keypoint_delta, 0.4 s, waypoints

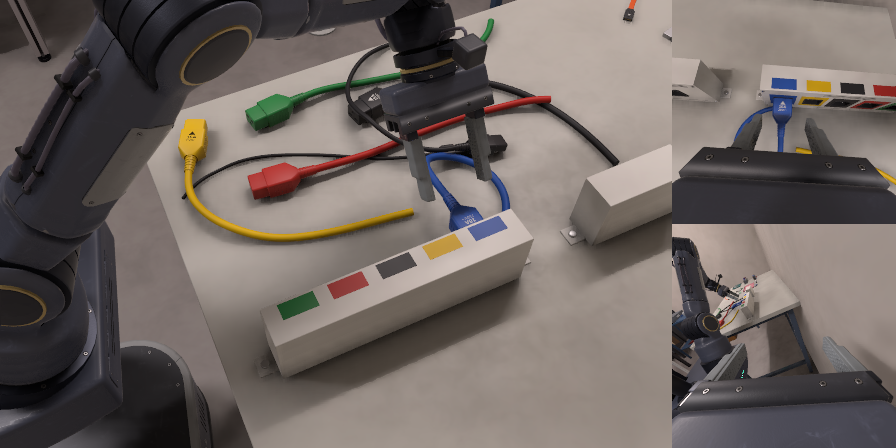R -537 501 -92, 91 29 30, 23 25 -94, 110. L 114 599 489, 24 79 -57, -92 0 -39, 62. Camera 1538, -3 81 58, 100 4 0

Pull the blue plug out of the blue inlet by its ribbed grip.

R500500500500500500500500500 L515543468517499506486501496
